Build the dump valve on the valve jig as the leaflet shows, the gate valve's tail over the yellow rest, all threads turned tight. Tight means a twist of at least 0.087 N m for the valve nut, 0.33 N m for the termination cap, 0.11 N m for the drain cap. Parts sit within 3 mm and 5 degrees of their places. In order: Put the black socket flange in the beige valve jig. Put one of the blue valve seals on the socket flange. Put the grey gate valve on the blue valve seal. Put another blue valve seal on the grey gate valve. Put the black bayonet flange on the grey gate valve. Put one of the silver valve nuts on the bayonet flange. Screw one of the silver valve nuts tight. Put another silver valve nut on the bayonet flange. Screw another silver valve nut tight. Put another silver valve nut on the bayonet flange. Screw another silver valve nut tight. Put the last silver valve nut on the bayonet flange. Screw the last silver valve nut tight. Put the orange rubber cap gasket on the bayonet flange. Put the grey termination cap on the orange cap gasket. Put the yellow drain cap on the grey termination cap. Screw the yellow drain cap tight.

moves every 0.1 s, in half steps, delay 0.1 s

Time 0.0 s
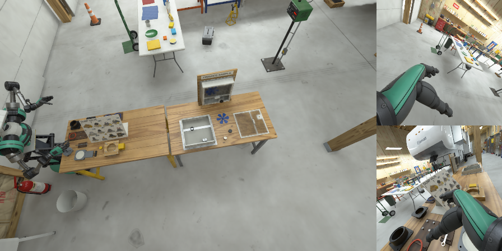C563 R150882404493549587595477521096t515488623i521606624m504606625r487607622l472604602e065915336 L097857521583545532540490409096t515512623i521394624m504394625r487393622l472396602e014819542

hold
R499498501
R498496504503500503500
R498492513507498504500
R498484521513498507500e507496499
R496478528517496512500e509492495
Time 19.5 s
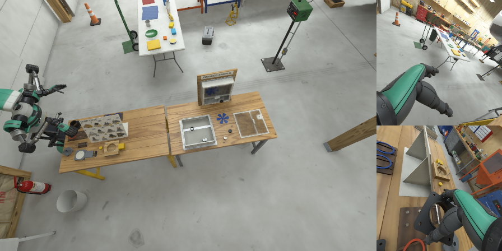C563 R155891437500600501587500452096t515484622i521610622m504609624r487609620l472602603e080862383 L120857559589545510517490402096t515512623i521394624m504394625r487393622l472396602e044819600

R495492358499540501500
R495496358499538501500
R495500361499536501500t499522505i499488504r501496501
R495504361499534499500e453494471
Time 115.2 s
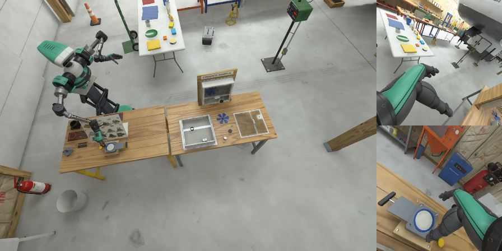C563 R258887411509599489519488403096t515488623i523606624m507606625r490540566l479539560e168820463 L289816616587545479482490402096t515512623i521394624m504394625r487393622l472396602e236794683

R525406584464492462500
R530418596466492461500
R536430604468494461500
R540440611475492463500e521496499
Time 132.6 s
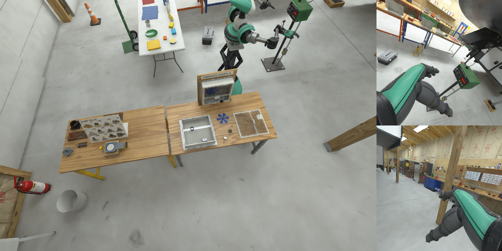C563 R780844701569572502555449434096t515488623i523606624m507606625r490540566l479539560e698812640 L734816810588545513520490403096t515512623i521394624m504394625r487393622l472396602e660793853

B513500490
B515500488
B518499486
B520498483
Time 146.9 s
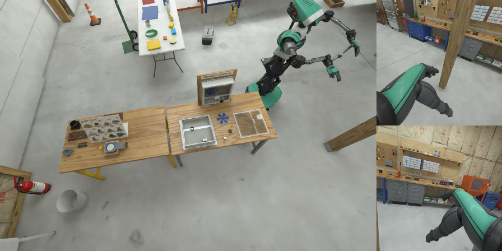C563 R841844540544572446482449416096t515488623i523606624m507606625r490540566l479539560e741812567 L922855631467572438414505551096t515512623i521394624m504394625r487393622l472396602e884824752

B522494486
B524494485
B525493485
B527493483
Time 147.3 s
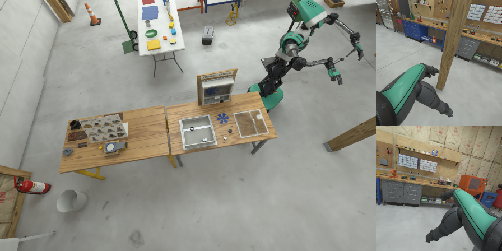C563 R840844528542572445478449417096t515488623i523606624m507606625r490540566l479539560e742812560 L925855616465572440417505555096t515512623i521394624m504394625r487393622l472396602e892824739

B529492482
B531492481
B532492480
B534491479
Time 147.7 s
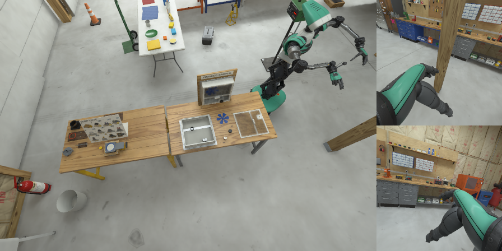C563 R838844514539572443473449418096t515488623i523606624m507606625r490540566l479539560e742812551 L928855597462572442420505559096t515512623i521394624m504394625r487393622l472396602e902824721

B535490478
B537490477
B538490476
B539489475
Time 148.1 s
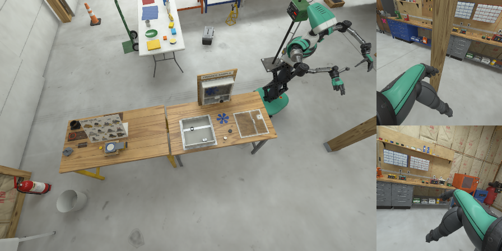C563 R835844499535572440469449420096t515488623i523606624m507606625r490540566l479539560e741812543 L929855577458572444423505564096t515512623i521394624m504394625r487393622l472396602e910824705

B540489475
B541489474
B542489473
B543488473
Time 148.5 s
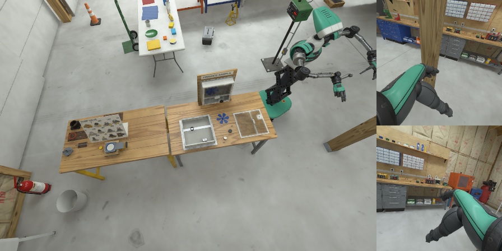C563 R830844480531572438463449422096t515488623i523606624m507606625r490540566l479539560e740812531 L930855550454572448428505569096t515512623i521394624m504394625r487393622l472396602e920824680

B544488473
B545488472
B545488471
B546487471
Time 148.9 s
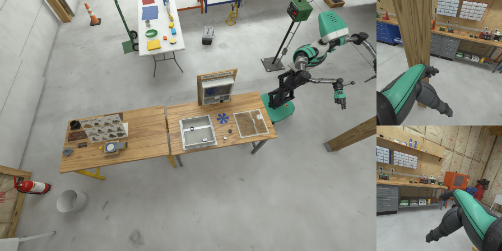C563 R823844460526572436457449426096t515488623i523606624m507606625r490540566l479539560e738812518 L928855522450572451434505575096t515512623i521394624m504394625r487393622l472396602e929824653

B546487471
B547487471
B546487471
B547487471
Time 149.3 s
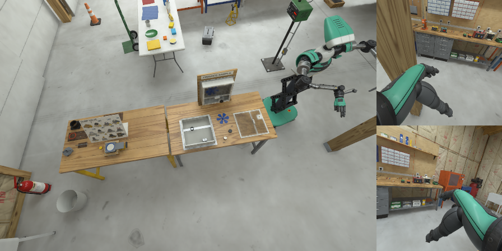C563 R814844440520572434451449430096t515488623i523606624m507606625r490540566l479539560e734812505 L924855493446572456441505580096t515512623i521394624m504394625r487393622l472396602e936824623

B546488471
B546488471
B546487471
B546487472
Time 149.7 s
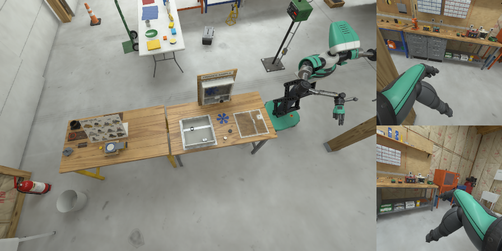C563 R804844420514572432445449434096t515488623i523606624m507606625r490540566l479539560e729812492 L918855464443572461448505585096t515512623i521394624m504394625r487393622l472396602e940824592

B546488472
B545488472
B544488472
B543488473
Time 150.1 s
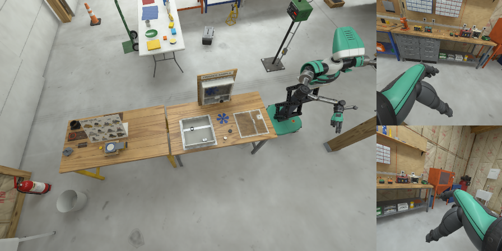C563 R790844399508572431439449439096t515488623i523606624m507606625r490540566l479539560e722812477 L908855432439572466456505590096t515512623i521394624m504394625r487393622l472396602e942824555

B543488473
B542488474
B541489474
B539489475
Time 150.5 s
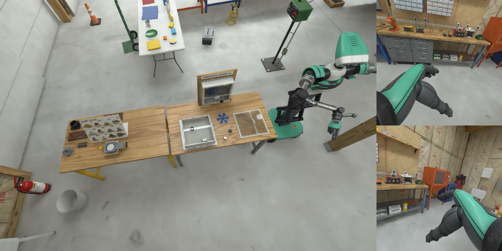C563 R779844386504572431435449443096t515488623i523606624m507606625r490540566l479539560e717812468 L899855410437572470462505592096t515512623i521394624m504394625r487393622l472396602e941824533

B538490476
B537490477
B536491478
B534491479
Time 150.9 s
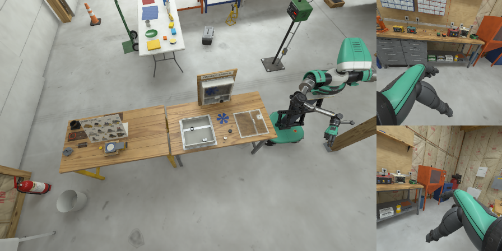C563 R767844372499572431431449448096t515488623i523606624m507606625r490540566l479539560e710812459 L888855388435572475468505595096t515512623i521394624m504394625r487393622l472396602e939824508

B533491479
B531491480
B530492482
B528493483
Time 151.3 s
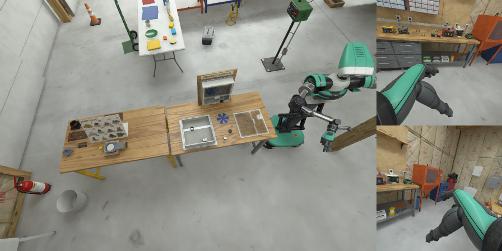C563 R754844360494572431428449453096t515488623i523606624m507606625r490540566l479539560e703812449 L876855368434572479475505597096t515512623i521394624m504394625r487393622l472396602e934824482

B526493484
B524494485
B522494486
B520495487
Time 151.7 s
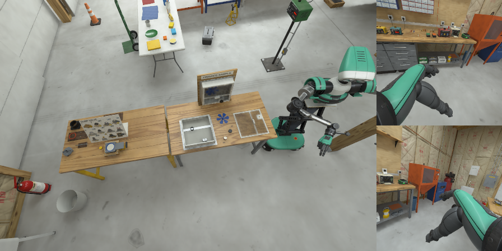C563 R746844353492572431426449456096t515488623i523606624m507606625r490540566l479539560e699812445 L868855357433572482478505598096t515512623i521394624m504394625r487393622l472396602e931824469

B518495488
B517496490
B514496491
B512497493
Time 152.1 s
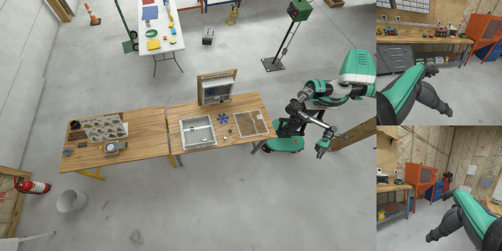C563 R740844348489572432425449458096t515488623i523606624m507606625r490540566l479539560e695812441 L862855347432572484482505598096t515512623i521394624m504394625r487393622l472396602e928824457

B510498494
B508498495
B505498496
B503499498
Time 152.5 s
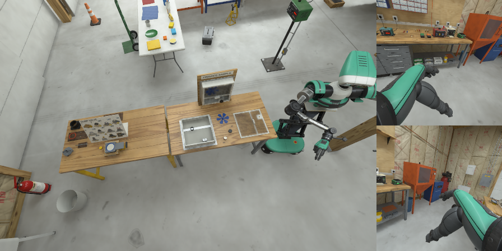C563 R736844345488572432424449459096t515488623i523606624m507606625r490540566l479539560e693812439 L858855342432572485483505598096t515512623i521394624m504394625r487393622l472396602e926824450

hold
B502500499
B503500498
B505501496
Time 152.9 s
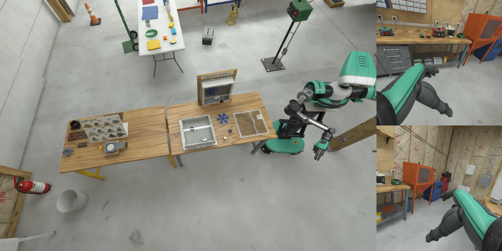C563 R735844345488572432424449460096t515488623i523606624m507606625r490540566l479539560e692812438 L857855342432572485484505599096t515512623i521394624m504394625r487393622l472396602e926824448

B506501495
B509501493
B510501492
B512502491
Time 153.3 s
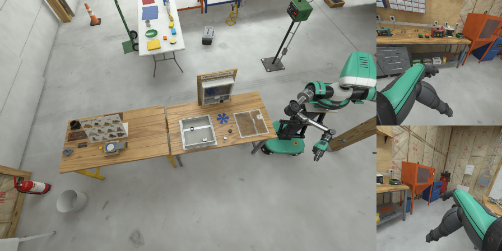C563 R733844343487572432423449461096t515488623i523606624m507606625r490540566l479539560e692812437 L855855338432572486485505599096t515512623i521394624m504394625r487393622l472396602e925824445

B514502489
B516502487
B518502486
B520502485
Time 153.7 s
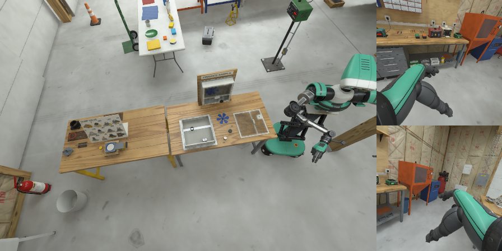C563 R729844339484572432422449464096t515488623i523606624m507606625r490540566l479539560e691812435 L851855330431572489489505599096t515512623i521394624m504394625r487393622l472396602e924824435

B522502483
B523502482
B525502481
B526503480
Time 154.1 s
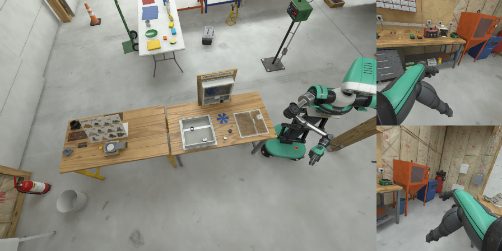C563 R722844334481572433420449467096t515488623i523606624m507606625r490540566l479539560e689812432 L843855319431572492494505600096t515512623i521394624m504394625r487393622l472396602e922824420

B528503478
B529503477
B531503476
B533503475
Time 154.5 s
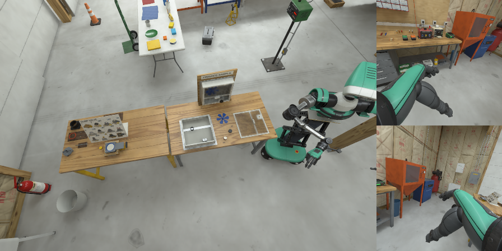C563 R713844327477572435418449473096t515488623i523606624m507606625r490540566l479539560e686812427 L833855305430572496500505600096t515512623i521394624m504394625r487393622l472396602e918824402

B534503473
B535503472
B536504472
B538504471
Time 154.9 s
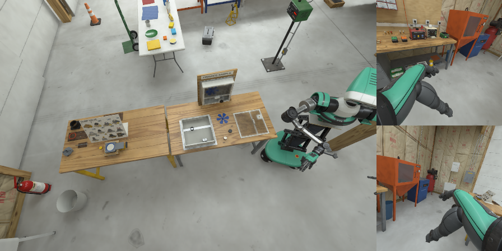C563 R701844321472572437417449479096t515488623i523606624m507606625r490540566l479539560e682812423 L819855289430572502508505600096t515512623i521394624m504394625r487393622l472396602e912824379

B539504470
B540503469
B541503468
B542504467
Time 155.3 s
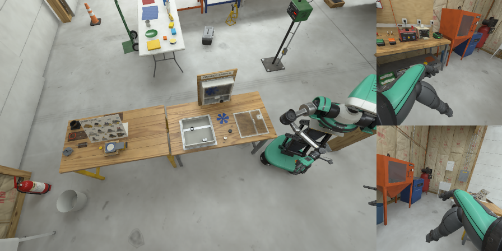C563 R685844313466572440415449488096t515488623i523606624m507606625r490540566l479539560e676812416 L799855269431572509518505598096t515512623i521394624m504394625r487393622l472396602e899824347

B543504467
B543504467
B544504466
B545504465
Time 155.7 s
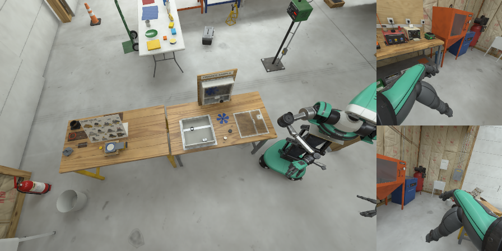C563 R671844308461572443414449495096t515488623i523606624m507606625r490540566l479539560e672812412 L781855255432572515526505596096t515512623i521394624m504394625r487393622l472396602e890824327

B546504464
B546504464
B546504464
B546504464
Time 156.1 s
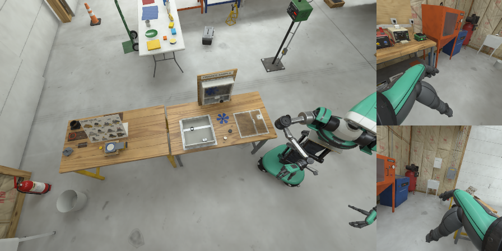C563 R654844303455572447414449504096t515488623i523606624m507606625r490540566l479539560e665812407 L758855239434572522536505593096t515512623i521394624m504394625r487393622l472396602e873824300

B547504464
B547504464
B547504463
B547504463
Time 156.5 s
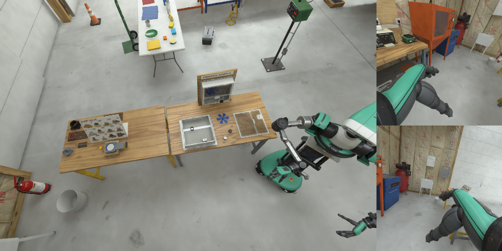C563 R636844301450572452415449513096t515488623i523606624m507606625r490540566l479539560e658812402 L732855226436572529545505589096t515512623i521394624m504394625r487393622l472396602e853824274

B548504463
B547504464
B547504464
B546504464
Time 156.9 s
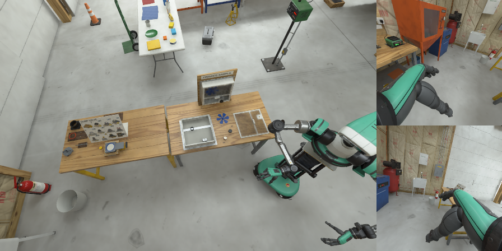C563 R617844300445572458417449522096t515488623i523606624m507606625r490540566l479539560e650812398 L705855215440572535555505584096t515512623i521394624m504394625r487393622l472396602e830824251

B546504464
B545504464
B545504465
B545504466
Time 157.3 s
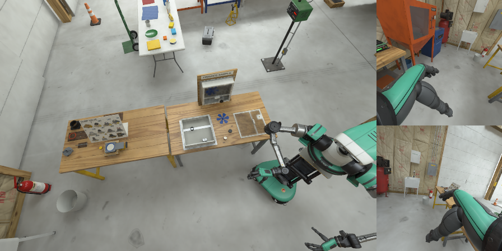C563 R599844301441572464420449530096t515488623i523606624m507606625r490540566l479539560e642812396 L678855208444572541563505577096t515512623i521394624m504394625r487393622l472396602e806824230

B544504466
B543504466
B542504467
B541504468
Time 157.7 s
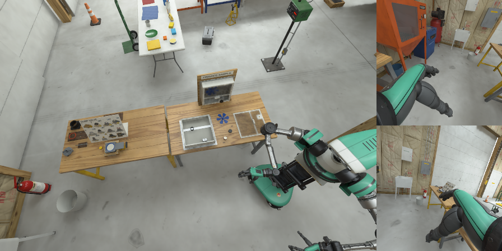C563 R582844304438572470423449538096t515488623i523606624m507606625r490540566l479539560e634812394 L651855203448572547570505571096t515512623i521394624m504394625r487393622l472396602e781824212

B540503469
B539503470
B538504471
B537504471
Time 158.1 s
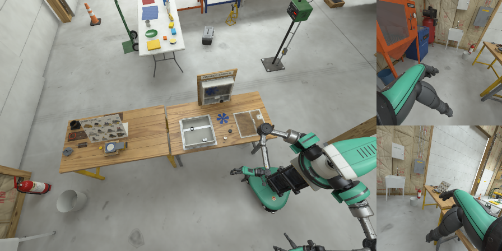C563 R567844308435572476427449545096t515488623i523606624m507606625r490540566l479539560e626812393 L626855202453572551577505564096t515512623i521394624m504394625r487393622l472396602e756824199

B536503472
B534503473
B533503475
B532503476
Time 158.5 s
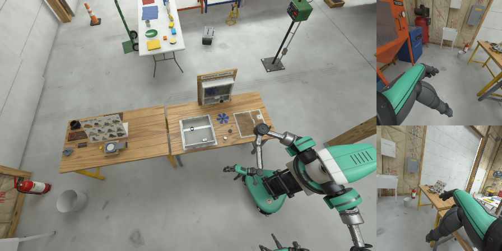C563 R554844313433572481430449551096t515488623i523606624m507606625r490540566l479539560e620812393 L604855202457572555581505558096t515512623i521394624m504394625r487393622l472396602e733824188

B530503477
B528503477
B527503479
B526503480
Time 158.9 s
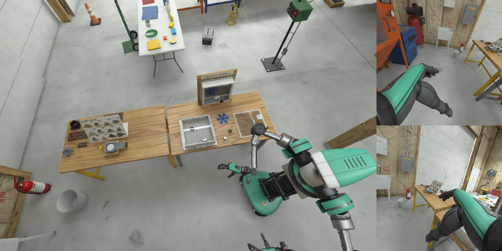C563 R543844318432572486434449555096t515488623i523606624m507606625r490540566l479539560e614812393 L586855203461572557585505552096t515512623i521394624m504394625r487393622l472396602e713824181

B524502482
B522502483
B520502484
B518502485
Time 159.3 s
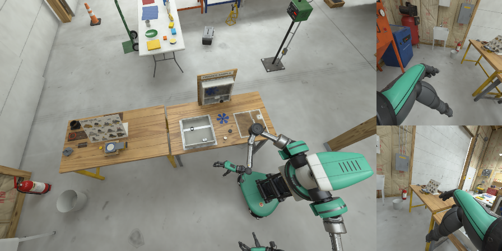C563 R534844322432572489437449559096t515488623i523606624m507606625r490540566l479539560e610812393 L572855205464572559588505548096t515512623i521394624m504394625r487393622l472396602e697824177

B516502487
B515502489
B513501490
B511501491
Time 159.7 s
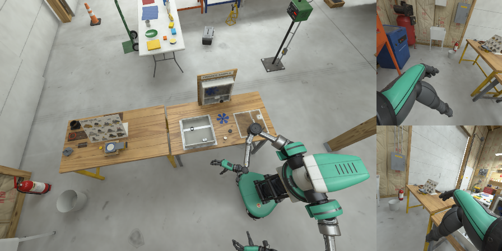C563 R529844325431572492439449561096t515488623i523606624m507606625r490540566l479539560e607812393 L562855207466572561589505544096t515512623i521394624m504394625r487393622l472396602e686824174

B509501493
B508501495
B505501496
B503501497
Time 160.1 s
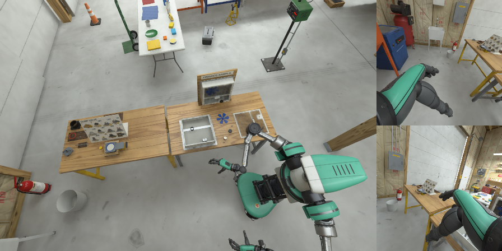C563 R526844327431572493440449562096t515488623i523606624m507606625r490540566l479539560e605812394 L557855209467572561590505543096t515512623i521394624m504394625r487393622l472396602e679824172

hold
B501500500
B502500500
B504500499
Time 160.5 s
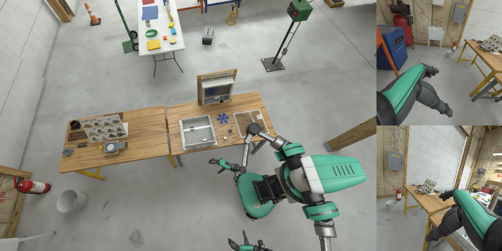C563 R526844327431572493441449562096t515488623i523606624m507606625r490540566l479539560e604812394 L556855209467572561590505542096t515512623i521394624m504394625r487393622l472396602e677824172

B505500499
B507500499
B509501499
B510501498
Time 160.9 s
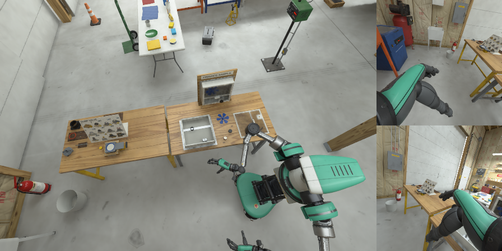C563 R524844327431572493441449562096t515488623i523606624m507606625r490540566l479539560e603812393 L554855209467572562591505542096t515512623i521394624m504394625r487393622l472396602e675824172

B511501498
B513501498
B515501498
B517501497
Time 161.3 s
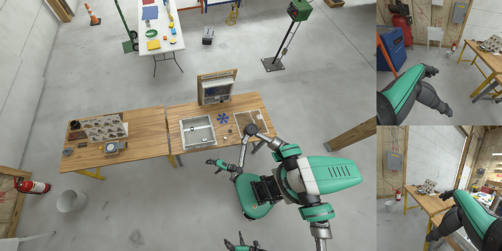C563 R519844326431572494441449563096t515488623i523606624m507606625r490540566l479539560e599812392 L548855208468572562591505542096t515512623i521394624m504394625r487393622l472396602e670824170

B518502497
B520502496
B521502496
B523502496
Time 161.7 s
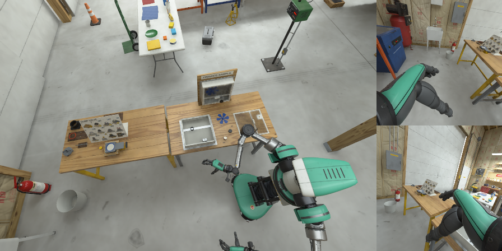C563 R512844326431572495442449563096t515488623i523606624m507606625r490540566l479539560e592812391 L540855207468572562591505541096t515512623i521394624m504394625r487393622l472396602e662824168

B524502497
B525502496
B526502495
B528502495
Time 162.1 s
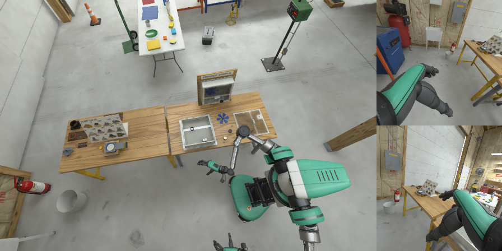C563 R502844325431572495443449564096t515488623i523606624m507606625r490540566l479539560e584812389 L529855205469572562592505540096t515512623i521394624m504394625r487393622l472396602e651824165

B530502496
B531503495
B532503494
B533503494
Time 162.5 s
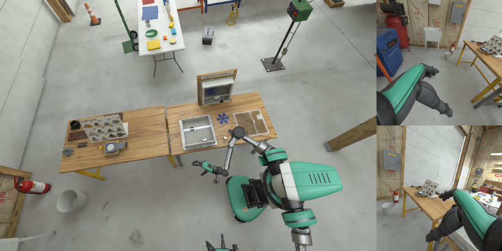C563 R489844324431572497444449565096t515488623i523606624m507606625r490540566l479539560e571812386 L514855204470572563592505538096t515512623i521394624m504394625r487393622l472396602e633824161

B534502495
B535502495
B536503494
B537503493
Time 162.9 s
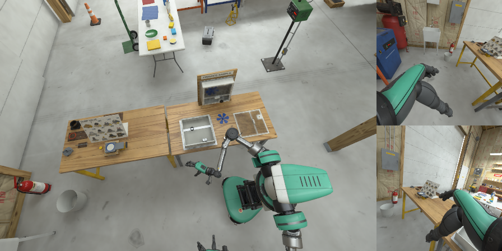C563 R476844323431572498445449566096t515488623i523606624m507606625r490540566l479539560e558812384 L498855203471572563593505537096t515512623i521394624m504394625r487393622l472396602e617824158

B539503493
B540503494
B540504494
B541503493
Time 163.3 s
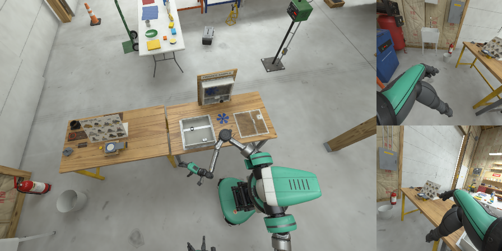C563 R462844322431572499446449567096t515488623i523606624m507606625r490540566l479539560e548812382 L483855201472572564593505535096t515512623i521394624m504394625r487393622l472396602e603824155

B542503493
B543503493
B543504493
B544504492
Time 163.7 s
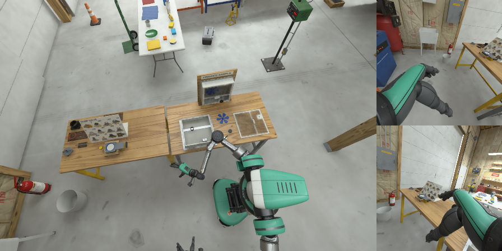C563 R446844321431572500447449568096t515488623i523606624m507606625r490540566l479539560e532812380 L464855200474572564594505533096t515512623i521394624m504394625r487393622l472396602e584824152

B544503492
B545503493
B546504493
B546504492
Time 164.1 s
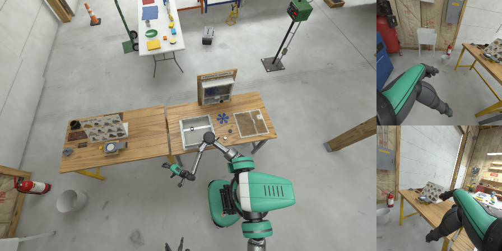C563 R428844321431572502449449569096t515488623i523606624m507606625r490540566l479539560e517812378 L444855200475572565595505531096t515512623i521394624m504394625r487393622l472396602e563824149

B546503492
B547503493
B547504492
B547504492
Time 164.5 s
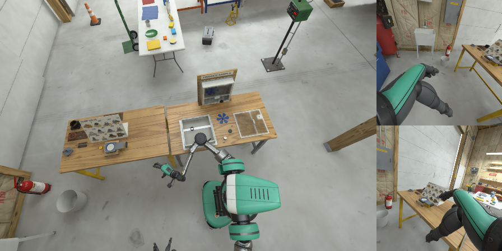C563 R410844321431572503450449570096t515488623i523606624m507606625r490540566l479539560e500812376 L423855199476572565596505529096t515512623i521394624m504394625r487393622l472396602e541824146

B547504492
B548504492
B547504492
B547503492
